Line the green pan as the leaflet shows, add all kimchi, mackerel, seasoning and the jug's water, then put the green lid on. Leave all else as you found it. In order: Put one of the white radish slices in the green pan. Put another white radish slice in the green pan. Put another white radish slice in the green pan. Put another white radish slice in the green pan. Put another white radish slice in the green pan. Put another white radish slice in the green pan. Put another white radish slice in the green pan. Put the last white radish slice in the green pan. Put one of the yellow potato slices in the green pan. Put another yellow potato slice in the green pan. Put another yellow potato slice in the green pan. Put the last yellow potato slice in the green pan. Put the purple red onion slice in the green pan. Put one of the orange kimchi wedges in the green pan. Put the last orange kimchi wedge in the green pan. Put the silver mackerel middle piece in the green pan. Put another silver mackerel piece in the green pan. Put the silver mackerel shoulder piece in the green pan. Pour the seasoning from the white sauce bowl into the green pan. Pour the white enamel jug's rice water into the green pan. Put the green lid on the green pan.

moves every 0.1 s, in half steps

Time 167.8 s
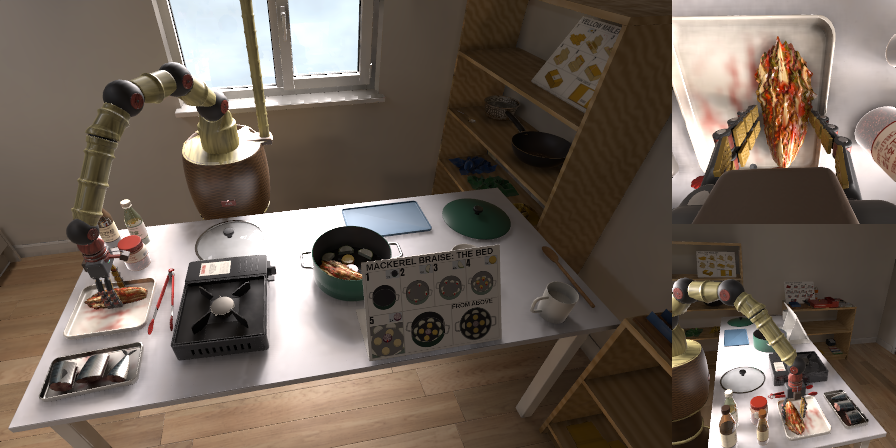C539 R316748463500600500480500598080e343605534

hold
hold
R504500503500500500460
R502500504500500500460
R501500502497500499460
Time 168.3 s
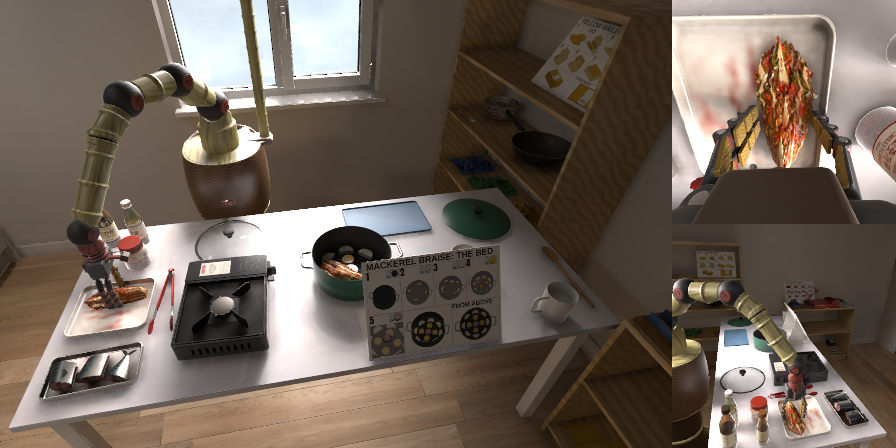C539 R316748463500600500480500598078e343605534

hold
R502500504500500500460
R503500501500500500490
R503502501497500499490
R502502504497500499490
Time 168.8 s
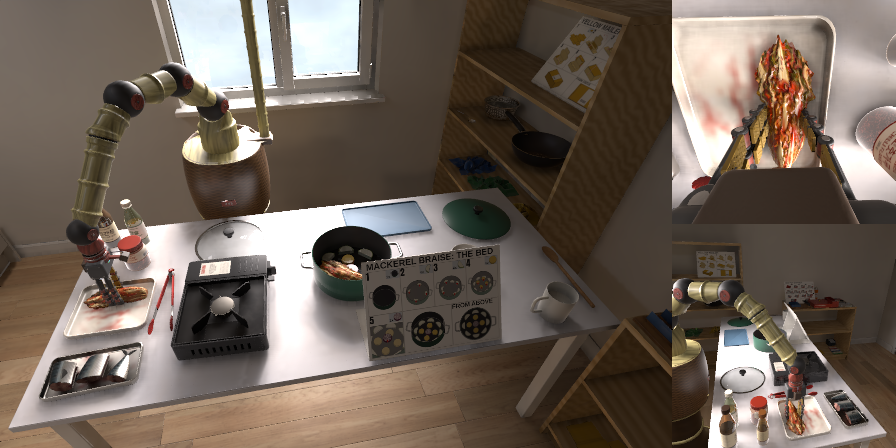C539 R316748463500600500481500598047e343605534

R502502504499500498490
R504502503500500500490
R502502504498500501490
R502502504497500499490
R502502504499500498490
